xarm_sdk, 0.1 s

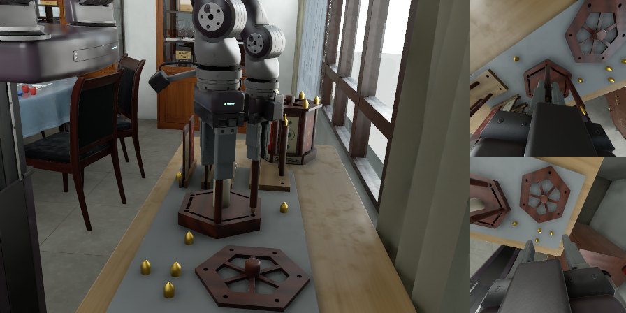R 432 -282 234, 1 0 -100, 44 -90 0, 58. L 494 -64 186, 0 0 -100, -64 -77 0, 15. Base. Camera 497 -927 471, -5 94 -32, 100 7 4
right.set_servo_cartesian([431.5, -282.2, 233.8, 179.8, -0.5, 25.9])
right.set_gripper_position(523)
left.set_servo_cartesian([494.4, -64.2, 185.9, 179.8, -0.1, -39.7])
left.set_gripper_position(134)
base.move(0.0, 0.0, 0.0)

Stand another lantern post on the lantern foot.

left.set_servo_cartesian([495.4, -64.4, 184.9, 179.8, -0.1, -39.7])
left.set_gripper_position(62)
base.move(0.1, 0.0, 0.0)
